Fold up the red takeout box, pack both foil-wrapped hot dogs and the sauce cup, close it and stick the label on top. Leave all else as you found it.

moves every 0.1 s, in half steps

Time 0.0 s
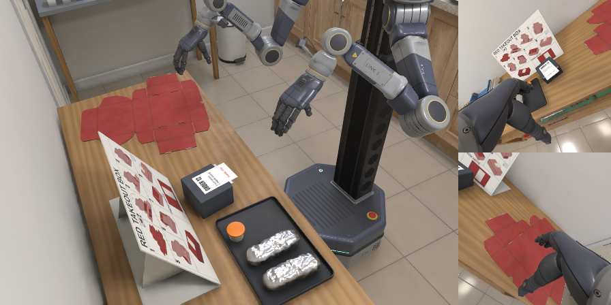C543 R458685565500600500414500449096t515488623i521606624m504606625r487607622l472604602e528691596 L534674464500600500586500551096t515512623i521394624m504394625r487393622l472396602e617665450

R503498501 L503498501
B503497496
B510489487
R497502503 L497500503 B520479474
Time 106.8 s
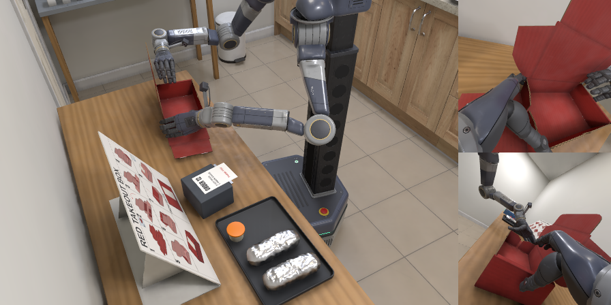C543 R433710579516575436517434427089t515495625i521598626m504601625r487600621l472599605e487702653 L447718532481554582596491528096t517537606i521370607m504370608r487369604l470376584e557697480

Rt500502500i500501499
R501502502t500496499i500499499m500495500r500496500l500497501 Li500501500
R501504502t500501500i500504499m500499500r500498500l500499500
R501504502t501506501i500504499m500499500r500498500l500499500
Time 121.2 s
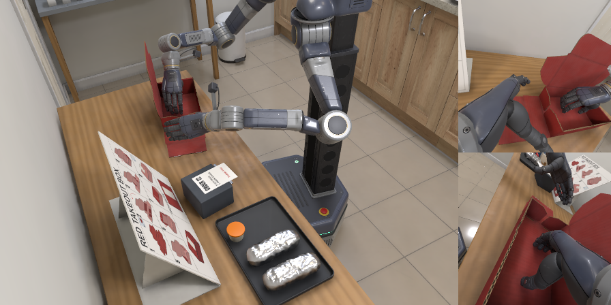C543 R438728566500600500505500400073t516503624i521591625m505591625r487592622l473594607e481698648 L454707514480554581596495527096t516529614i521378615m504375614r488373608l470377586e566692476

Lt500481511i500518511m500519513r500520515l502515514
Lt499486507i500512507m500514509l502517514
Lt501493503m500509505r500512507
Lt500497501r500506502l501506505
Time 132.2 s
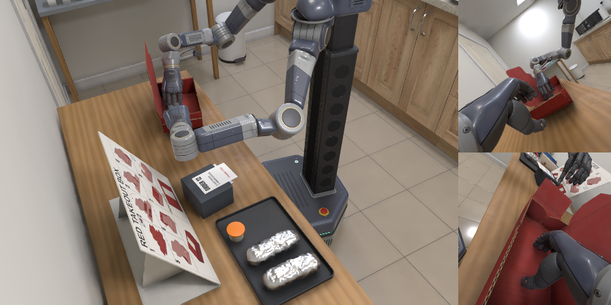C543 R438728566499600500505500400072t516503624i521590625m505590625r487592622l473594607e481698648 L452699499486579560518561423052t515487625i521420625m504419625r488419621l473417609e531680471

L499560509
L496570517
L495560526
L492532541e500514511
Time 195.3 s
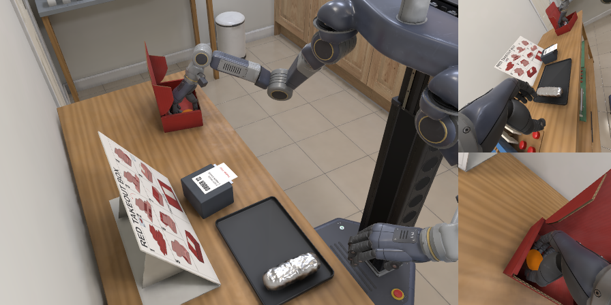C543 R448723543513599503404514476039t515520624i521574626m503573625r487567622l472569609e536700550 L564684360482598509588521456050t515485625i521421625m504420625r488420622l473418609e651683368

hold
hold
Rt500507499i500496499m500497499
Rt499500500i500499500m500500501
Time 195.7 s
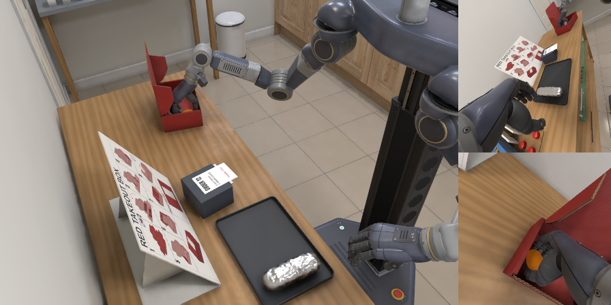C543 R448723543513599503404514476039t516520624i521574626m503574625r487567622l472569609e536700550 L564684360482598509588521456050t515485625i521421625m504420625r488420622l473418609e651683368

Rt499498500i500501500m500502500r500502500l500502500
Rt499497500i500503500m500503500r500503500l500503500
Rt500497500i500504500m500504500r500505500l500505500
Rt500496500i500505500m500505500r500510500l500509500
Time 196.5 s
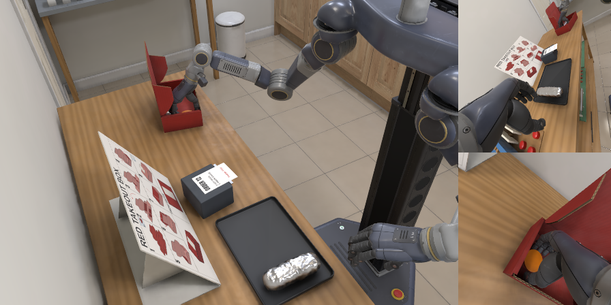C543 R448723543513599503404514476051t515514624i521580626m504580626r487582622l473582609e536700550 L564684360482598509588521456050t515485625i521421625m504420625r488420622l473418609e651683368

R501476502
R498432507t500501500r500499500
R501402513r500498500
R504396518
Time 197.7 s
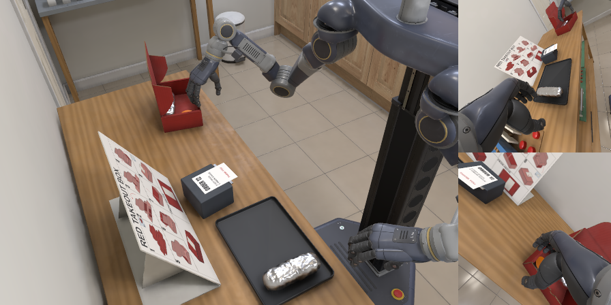C543 R470698532505600505418507443070t515504624i521589626m504589626r487589622l472592608e539699553 L564684360482598509588521456050t515485625i521421625m504420625r488420622l473418609e651682368

R521498402505464492500e479476517
R526500400503466492500e477472519
R530500399502468495500e475472514
R531502396501470497500e471482498
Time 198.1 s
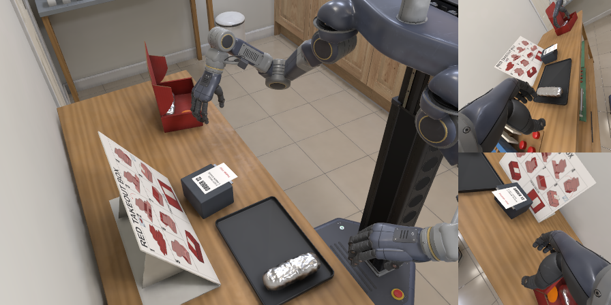C543 R476698507508599512439514422070t515504624i521589626m504589626r487589622l472592608e534694557 L564684360482598509588521456050t515485625i521421625m504420625r488420622l473418609e651682368

R531504396499474498500e469494480
R533506396497476499500e466502468
R535504399498476501500e465500464
R535504399498476501500e462496461
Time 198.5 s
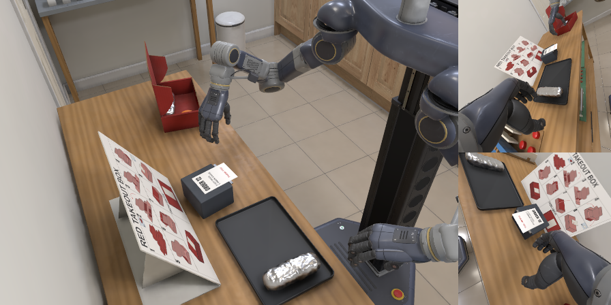C543 R483699484506599513455514412070t515504624i521589626m504589626r487589622l472592608e526693551 L564684360482598509588521456050t515485625i521421625m504420625r488420622l473418609e651683368

R535504399498476501500
R535504399500476500500
R533504400500476500500
R533504400498476501500
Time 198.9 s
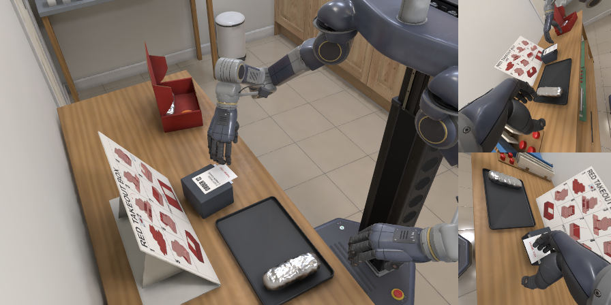C543 R491700462504599514472515405070t515504624i521589626m504589626r487589622l472592608e517691540 L564684360482598509588521456050t515485625i521421625m504420625r488420622l473418609e651683368

R535504399497476499500
R535504401497476499500e463480437
R535504401498476501500e467478435
R535504401498476501500e471478428
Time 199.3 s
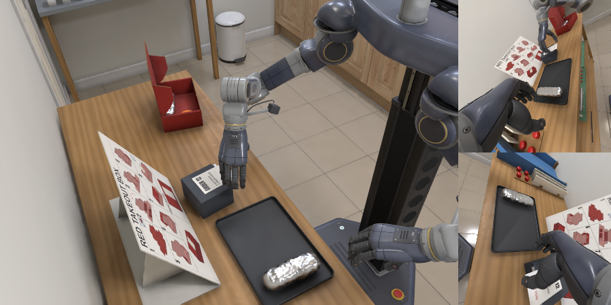C543 R498701439502599514490515402070t515504624i521589626m504590626r487589622l472592608e509687525 L564684360482598509588521456050t515485625i521421625m504420625r488420622l473418609e651683368

R535504401498476501500e478480420
R533504402498476501500e487486415
R535504401498476501500
R535504401498476501500
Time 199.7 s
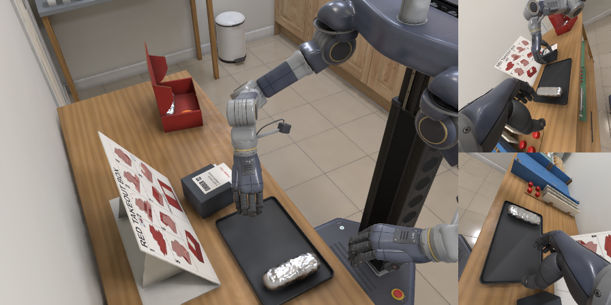C543 R506702417499599515509515401070t515504624i521589626m504590626r487589622l472592608e505682506 L564684359482598509588521457050t515485625i521421625m504420625r488420622l473418609e651683368

R535504401498476501500
R535504401498476501500
R535504401498476501500
R536502403498476501500e520460411
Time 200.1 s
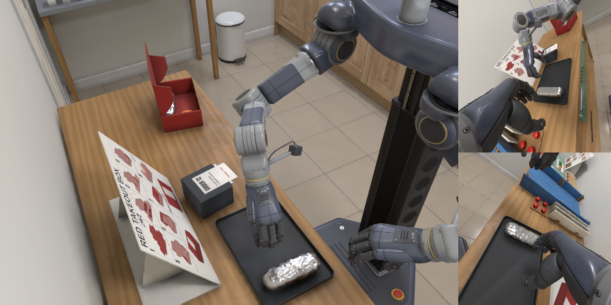C543 R514704394497599514527515405070t515504624i521589626m504590626r487589622l472592608e507676486 L564684359482598509588521456050t515485625i521421625m504420625r488420622l473418609e651683368

R534502404498478501500e528456410
R533504402498478501500e541456410
R527502425497482499500
R513498467
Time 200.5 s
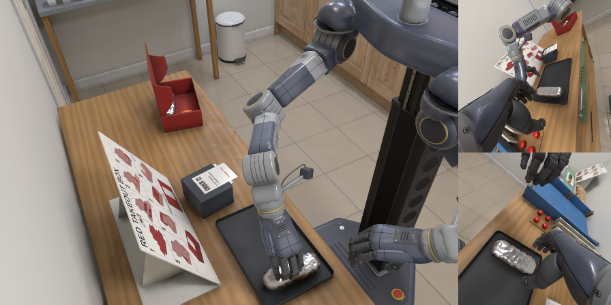C543 R521704376495599514541515410070t515504624i521589626m504590626r487589622l472592608e515666467 L564684359481598509588521457050t515485625i521421625m504420625r488420622l473418609e651683368

R501498497496498501500
hold
hold
R499534503
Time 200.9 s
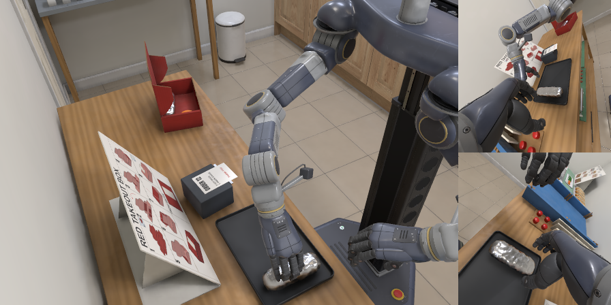C543 R521705376494599512541514410070t515504624i521589626m504590626r487589622l472592608e515666467 L564684360482598509588521456050t515485625i521421625m504420625r488420622l473418609e651683368

R501568502
R501568502
R501552504
R501540504
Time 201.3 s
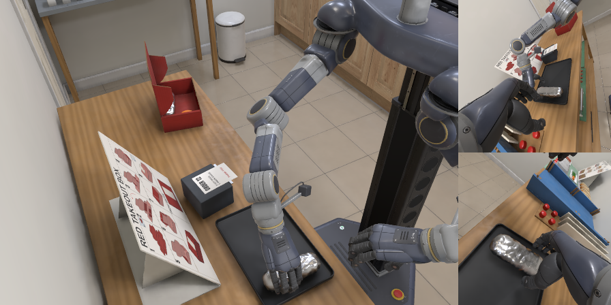C543 R521719376495599513541514410070t515504624i521589626m504590626r487589622l472592608e518673468 L564684359482598509588521456050t515485625i521421625m504420625r488420622l473418609e651683368

R501532504
R501518504
hold
hold
Rt500504500i500497500m500496500r500496500l500496501
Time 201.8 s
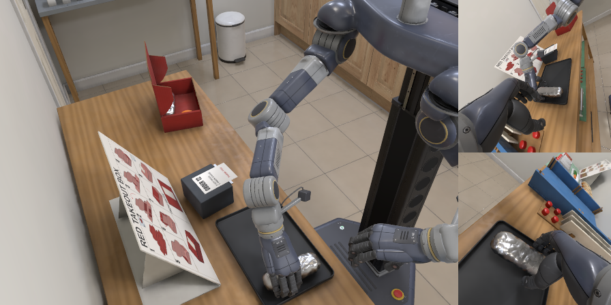C543 R521723376494599513541514410070t515504624i521589626m504589626r487589622l472592608e519675468 L564684359481598509588521456050t515485625i521421625m504420625r488420622l473418609e651683368

Rt500512500i500489500m500488500r500488500l500488501
Rt500512500l500487501
Rt500511500i500489500m500488500r500488500l500489500
Rt500510500i500488500m500487500r500488500l500490500
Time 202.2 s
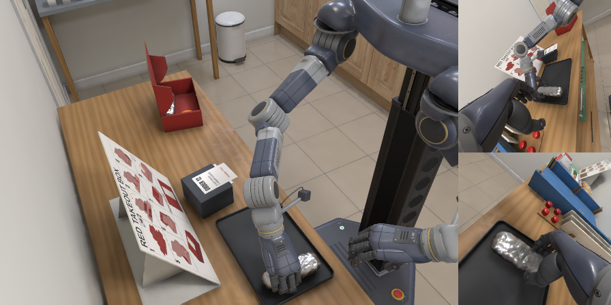C543 R521723376494599513541514410048t515514625i521578626m504577626r487576622l473577610e518675468 L564684359481598509588521456050t515485625i521421625m504420625r488420622l473418609e651683368

Rt500500499i500499499m500499499r500496500l500497500
Rt500507499i500498499m500500499
Rt500515498i500497499m500501498r500502500
Rt500516498m500499499r500499499
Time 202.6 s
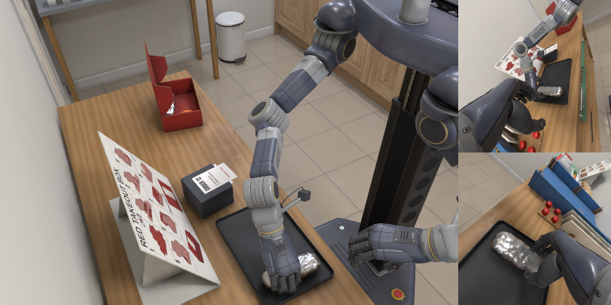C543 R521723376494599513541514410047t515516624i521577625m504577625r487575622l473575610e518675468 L564684359481598509588521456050t515485625i521421625m504420625r488420622l473418609e651683368

Rt500516498i500492499m500495499l500498500
Ri500491499m500494499l500497500
Ri499490499m500493499
Rm500494499
R501492502
R501454502
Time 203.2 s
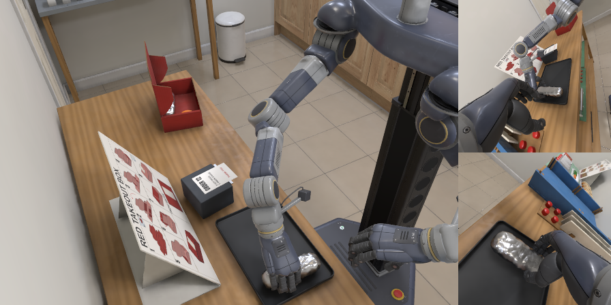C543 R521722376494599513541514410045t515516624i521576626m504576625r487574621l473572610e518674468 L564684359481598509588521456050t515485625i521421625m504420625r488420622l473418609e651683368

R501412504498502501500e481462496
R498394511498504501500
R493402526500506500500
R481426552500512500500
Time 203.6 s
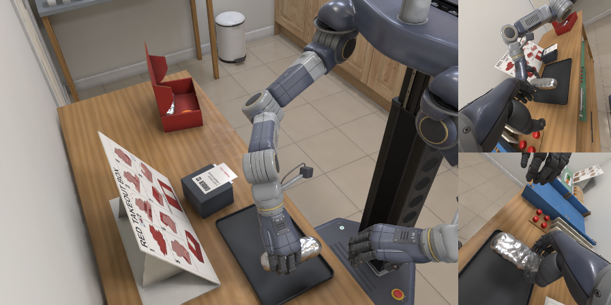C543 R520705377494599512539513409045t515516624i520576626m504576625r487574621l473572610e514667469 L564684359481598509588521456050t515485625i521421625m504420625r488420622l473418609e651682368

R470454580500520500500
R465478594500524500500e462524581
R463492600500524500500e468528585
R463500600502526499500e479532585
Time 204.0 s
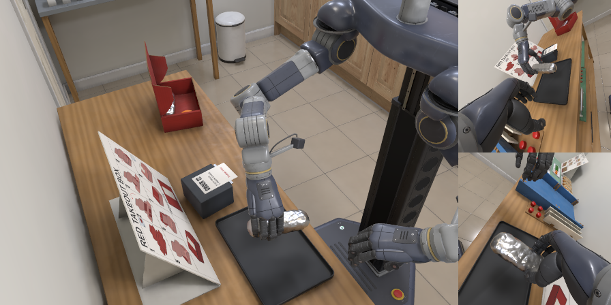C543 R512696397496599512522513403045t515516624i520576626m504576625r487574621l473572610e505672486 L564684360481598509588521456050t515485625i521421625m504420625r488420622l473418609e651683368

R465502599501526497500e487534584
R465502599500526500500e493532584
R465502601502526499500e501530583
R465500601502524499500e507528581
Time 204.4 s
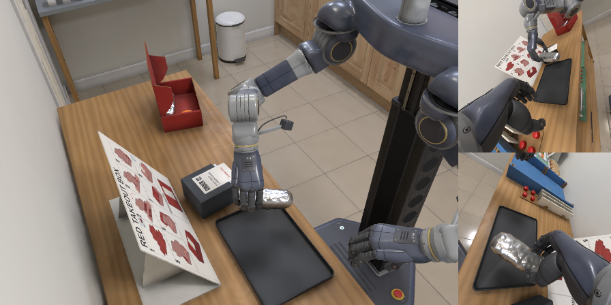C543 R504696418498599513503513401045t515516624i520576626m504576625r487574621l473572610e504679505 L564684359481598509588521456050t515485625i521421625m504420625r488420622l473418609e651683368

R465500601500524500500e513526579
R465500599500526500500e516526577
R465500599500526500500
R465500601502524499500
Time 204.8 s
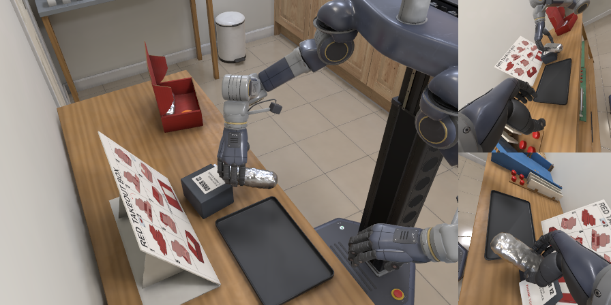C543 R496697440500599512483512402045t515516624i520576626m504576625r487574621l473572610e508686523 L564684360481598509588521457050t515485625i521421625m504420625r488420622l473418609e651683368

R465500601502526499500
R465500599500526500500
R467500598500526500500e536516561
R467500600500524500500e537512559
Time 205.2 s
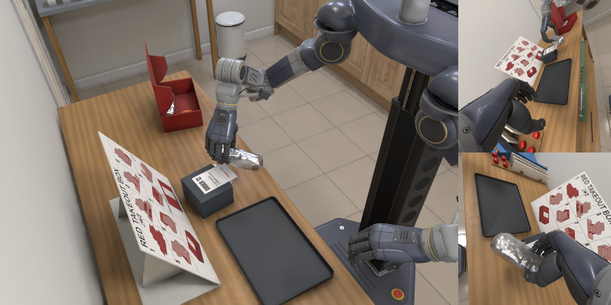C543 R488697461503599511464512407045t515516624i520576626m504576625r487574621l473572610e516691537 L564684360481598509588521456050t515485625i521421625m504420625r488420622l473418609e651683368

R467500600500524500500e539512552
R467500600500526500500t499515497m501496499r500499500e538512543
R467500600500526500500e536508540
R467500598500526500500
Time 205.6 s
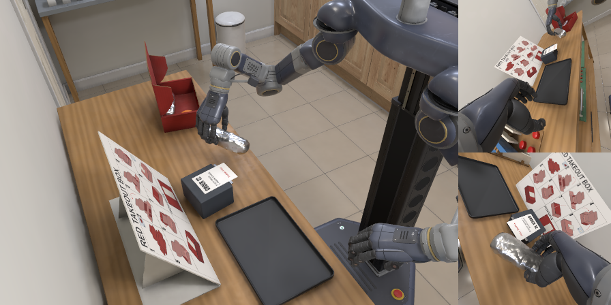C543 R480697483505599510447511416045t515516624i520576626m504576625r487574621l473572610e525694547 L564684360481598509588521456050t515485625i521421625m504420625r488420622l473418609e651683368

R467500598502526499500
R467498600500526500500
R470500601500526500500
R472500601501526502500e530498529
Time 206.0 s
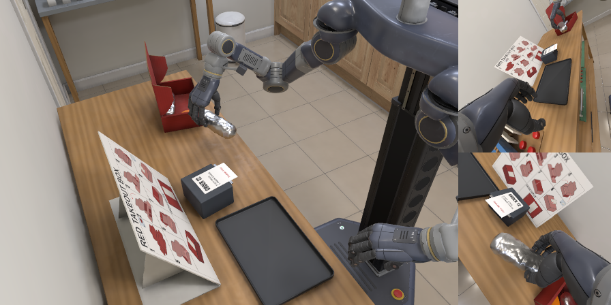C543 R473698505507599508431511428045t514516624i521576626m504576625r487575621l473572610e532695554 L564684360482598509588521456050t515485625i521421625m504420625r488420622l473418609e651683368

R474500600499526503500e530498527
R476500601497526503500e530500523
R479502602497528503500
R479502602498528505500
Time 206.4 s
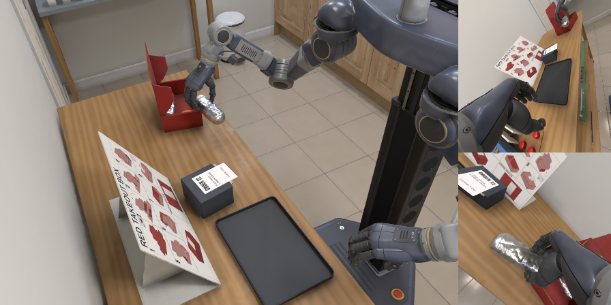C543 R467698527506600505418508444045t514516624i521576626m504576625r487575621l473572610e539695559 L564684360482598509588521456050t515485625i521421625m504420625r488420622l473418609e651683368

R479502602498528505500
R479504602497528503500
R476504601497528503500e512488519
R465506594501524502500e500480522
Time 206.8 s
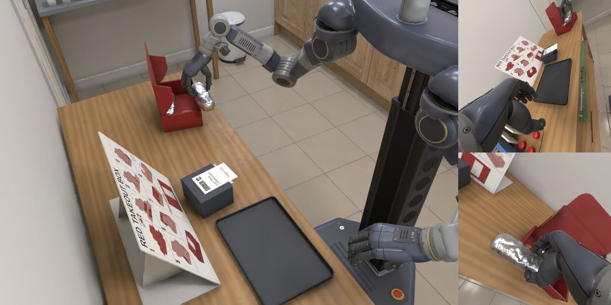C543 R461699550504600501407504463045t514516624i521576626m504576625r487575621l473572610e542694562 L564684360482598509588521456050t515485625i521421625m504420625r488420622l473418609e651683368

R452508589502522499500e482472520
R438510579501518497500t501515498i501492499e465462515
R432512569502514495500e453454511
R438512556504510494500e452454508
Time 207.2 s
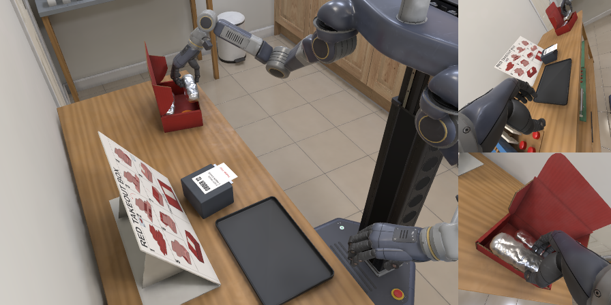C543 R448702568507600501403508476045t514516624i521576626m504576625r487575621l473572610e535685566 L564684360482598509588521456050t515485625i521421625m504420625r488420622l473418609e651683368

R450508543503508497500
R472502523502504499500
hold
hold
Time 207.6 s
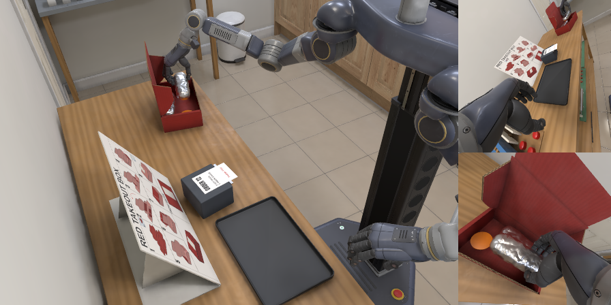C543 R441704574510599502403510480045t514516624i522576626m504576625r487575621l473572610e530680566 L564684360482598509588521456050t515485625i521421625m504420625r488420622l473418609e651683368

hold
hold
hold
R501498497
Rt502515498
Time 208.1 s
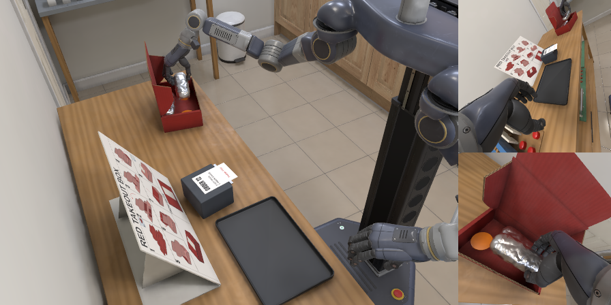C543 R441704573509600502403510480045t514516624i522576626m504576625r487575621l473572610e530680566 L564684360482598509588521456050t515485625i521421625m504420625r488420622l473418609e651683368

hold
hold
R501534502501500491500
R501566504503500484500
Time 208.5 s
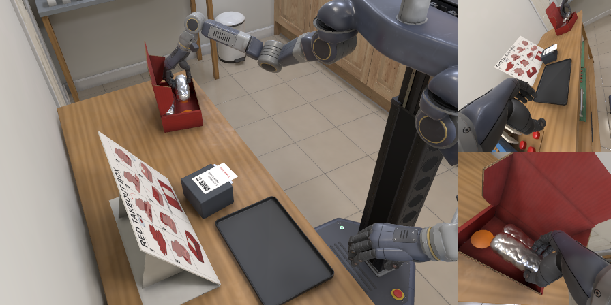C543 R441709574514599503403514480045t516516624i522576626m504576625r487575621l473572610e529681566 L564684360481598509588521456050t515485625i521421625m504420625r488420622l473418609e651683368

R501566504503500486500
R503550503502500493500
R504538500
R504530500
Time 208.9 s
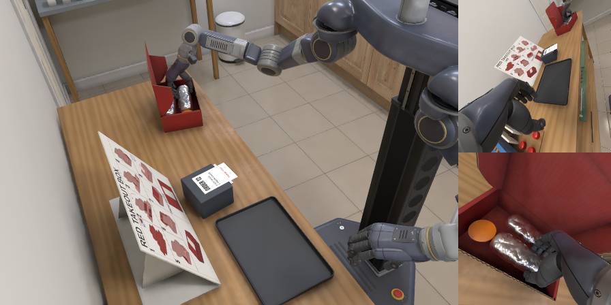C543 R441719574518598504404519480045t516516624i522576626m504575625r487574621l473572610e529683563 L564684360482598509588521456050t515485625i521421625m504420625r488420622l473418609e651683368

R504518500
hold
hold
hold
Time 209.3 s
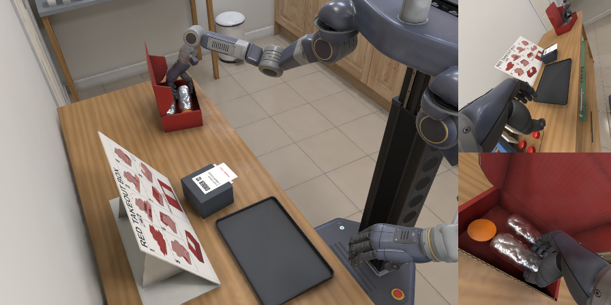C543 R441720574517599504404517480045t516516625i522576626m504575625r487574621l473572610e529684563 L564684360481598509588521456050t515485625i521421625m504420625r488420622l473418609e651683368

Rt499516497i499492498m499498500
R503510501
R502502499
R500498500
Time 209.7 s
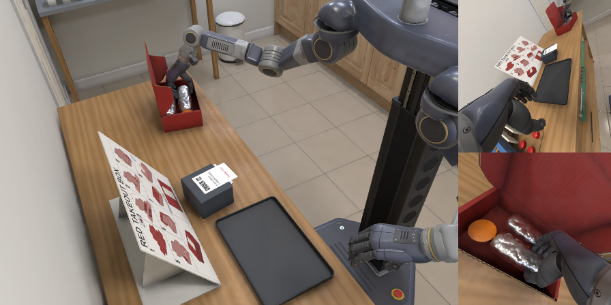C543 R441720574517598504404518480045t515516624i521576625m504575625r487574621l473572610e529684563 L564684360481598509588521456050t515485625i521421625m504420625r488420622l473418609e651683368

R494498500
R493500498
R500504500500500500500
R507508502499500503500
